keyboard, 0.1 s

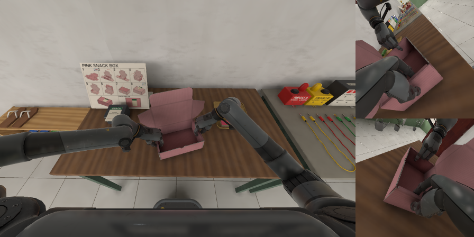R 128 576 356, -2 100 -1, -100 -2 -3, 0, tips 17 48 121, 25 68 125, 6 45 63, -14 43 56. L -109 585 288, 5 100 1, -97 5 -22, 0, tips 17 -39 122, 25 -61 125, 6 -46 63, -14 -42 56. Base. Head 0 52. Camera 1426, 0 78 62, 100 0 0

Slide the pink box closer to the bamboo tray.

R> d3 r1 w10 e1 L> d2 w11 e1
